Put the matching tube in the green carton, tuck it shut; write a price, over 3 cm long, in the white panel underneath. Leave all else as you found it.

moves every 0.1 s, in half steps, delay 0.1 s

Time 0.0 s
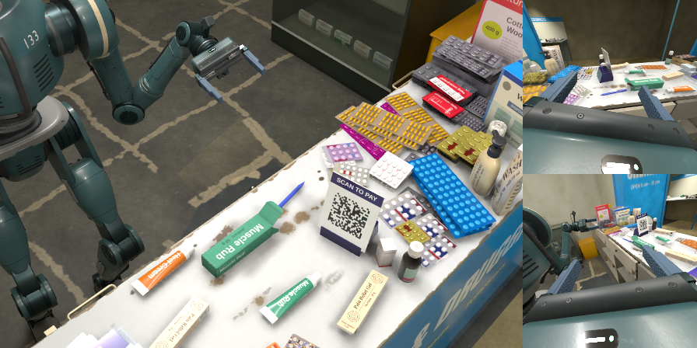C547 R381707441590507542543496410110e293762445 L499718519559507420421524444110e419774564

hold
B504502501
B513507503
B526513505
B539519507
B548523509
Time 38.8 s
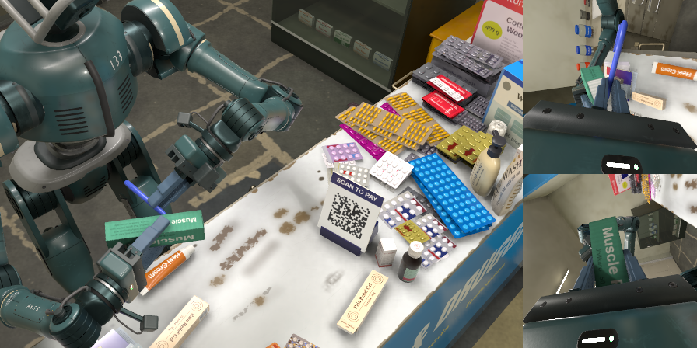C547 R468709411555487582496598518047e383752404 L462707420431552450545585527009e518723506

L498510497
L499518498
L500522500
L501524502
L499522503500500500500
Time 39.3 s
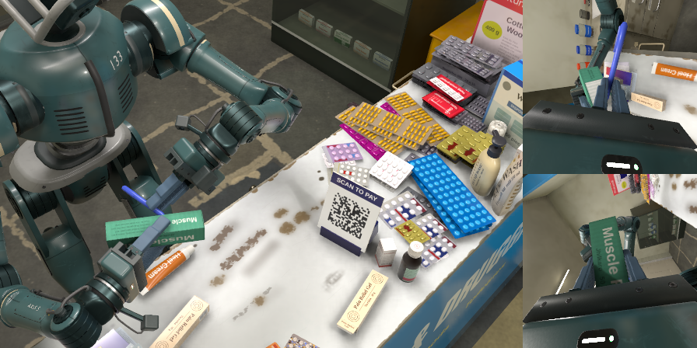C547 R468709411555488582496598517047e383752404 L462710420431552449545585526009e518724507

L500514507
L497502511
L489482504
L483468494
L487478487
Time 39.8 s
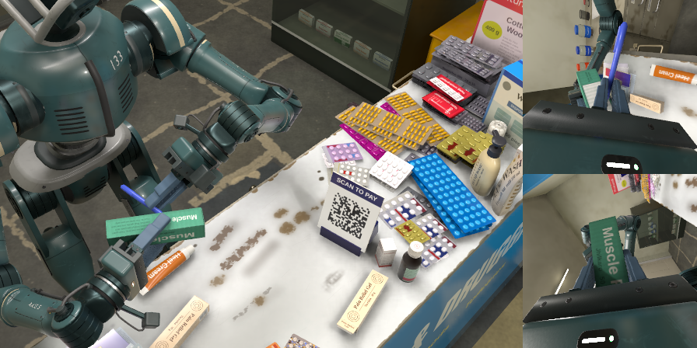C547 R468709412554488583496598517047e383752404 L460710422431552449545585526009e518725508

L498494485
L503502489
hold
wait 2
L499498498
L496494498
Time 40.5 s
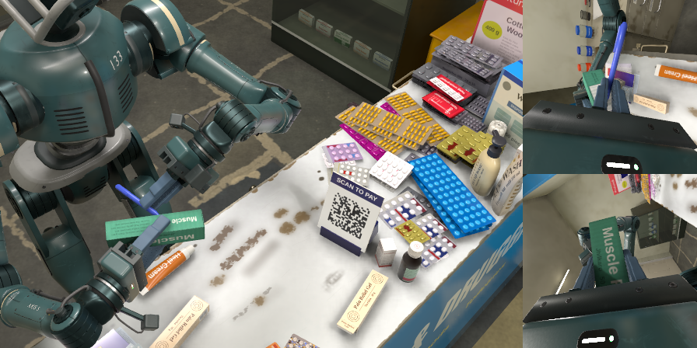C547 R468709411555487583496598517047e383752404 L459708419431552450545585526009e517723504

L493494497
L491496496
L491502496
L491506496
L492510498
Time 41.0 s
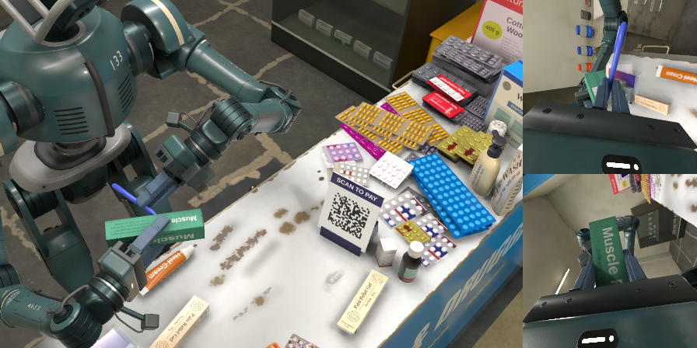C547 R468709411555487583496598517047e383752404 L458707419431552449545585526009e517723504

L496514500
L504516502
L512518504
L515518505
L514518503
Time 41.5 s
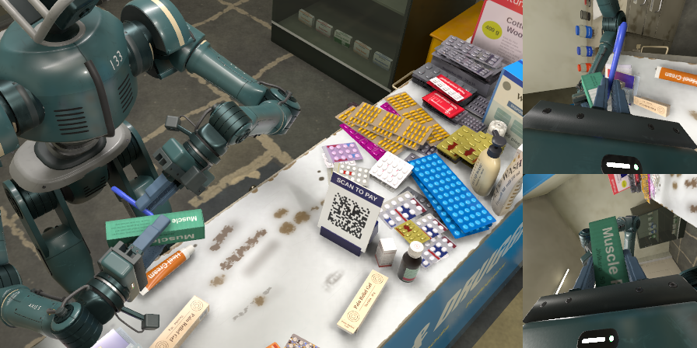C547 R468709412555488583496598517047e383752404 L458710420431552449545585525009e517725506

L503512501
L493506497
L485504495
L484502496
L487502501
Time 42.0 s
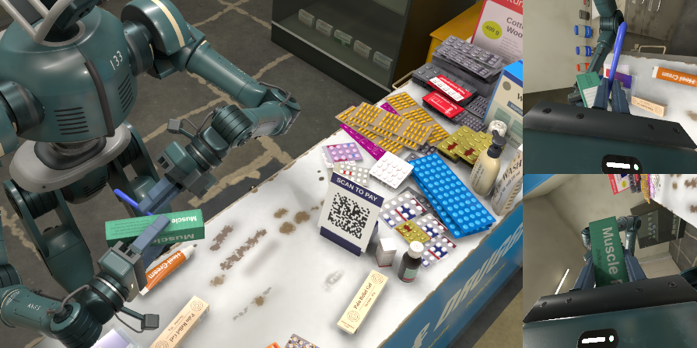C547 R468709411555488583496598517047e383752404 L458712420431552449545585526009e517725506

L490496506
L483480503
L475464494
L480472486
L496492486
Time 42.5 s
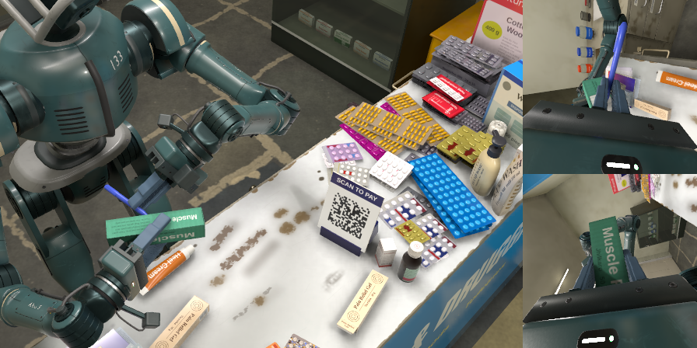C547 R468709412554488583496598517047e383752404 L453708420431552449545585526009e516723503

L512502493
L521502499
L517506501
L509510499
hold
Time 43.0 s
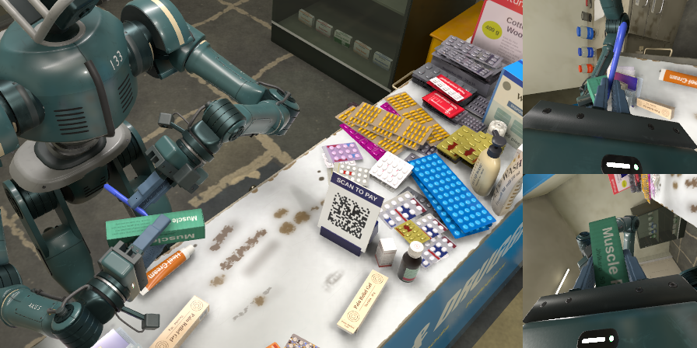C547 R468709412555488583496598517047e383752404 L455707419431552450545586525009e516723502

L502506499
hold
hold
L502508499
L502512499
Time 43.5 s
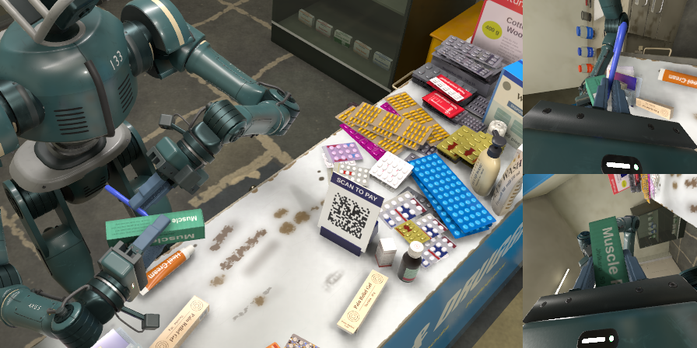C547 R468709412555488583496598517047e383752404 L455708419431552449545586525009e516723503

L497508499
L491502496
L488502496
L488506496
L492510498
